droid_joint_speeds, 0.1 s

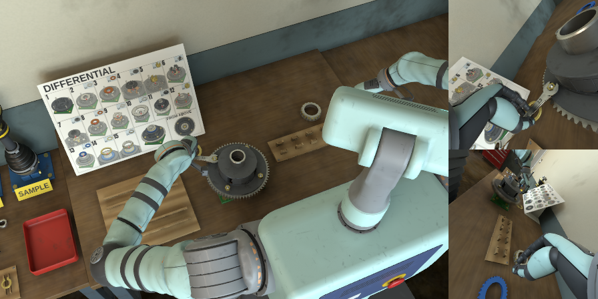R joints 32 83 -51 100 127 -47 -43, 418 -348 133, 1 2 -100, 50 86 2, 0, tips 13 30 105, 14 48 105, 5 37 63. L joints 29 46 -42 108 54 -64 40, 467 160 89, 6 -3 -100, -85 52 -7, 10, tips 13 -28 104, 18 -50 105, 3 -51 105. Torso joints 327. Base. Camera -173 298 1180, 49 -18 -85, -37 -93 -1

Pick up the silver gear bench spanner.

[0.00, 0.00, 0.00, 0.00, 0.00, 0.00, 0.00, 1.00, 0.000, 0.000, 0.000, 0.000, 0.000, 0.000, 0.000, 0.000, 0.000, 0.24, 0.09, -0.17, -0.28, 0.58, 0.40, -0.91, 1.00, 0.000, 0.000, 0.000, 0.000, 0.000, 0.000, 0.000, 0.000, 0.000, 0.000, 0.000, 0.000, 0.00]
